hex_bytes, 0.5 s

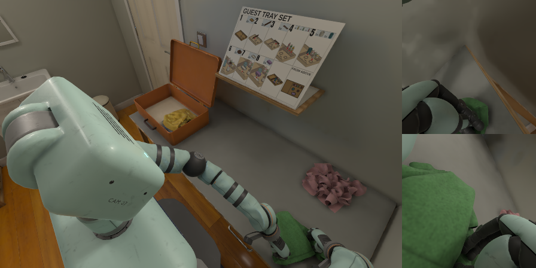R 359 802 182, 7 100 0, 0 0 100, 14, tips 13 28 103, 17 54 104, 4 55 104. L 222 824 157, 0 100 0, -75 0 66, 0, tips 11 -50 101, 18 -37 104, 4 -33 101. Base. Camera 836, -5 72 69, 100 7 0

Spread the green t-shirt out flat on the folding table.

81676E688800800800A407F978C80D80A84E808800843809800800800800800800FFF800800800800800800800800800800800800
